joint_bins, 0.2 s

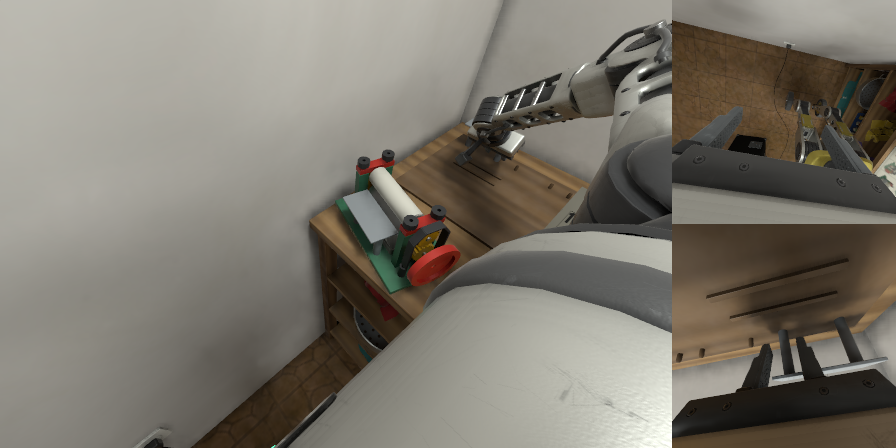R joints 80 80 -127 61 -124 44 104, 310 -769 869, 1 -67 -74, 100 2 0, 34. L joints 11 110 12 135 -60 92 -135, 263 308 1148, 0 0 -100, 0 -100 0, 110. Torso joints 476. Base. Head -40 51. Camera 99 -49 1343, 48 -40 -78, -64 -77 0

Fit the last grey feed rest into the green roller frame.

92 116 155 101 141 115 117 79 128 128 128 128 127 128 128 255 129 128 128 128 128 128
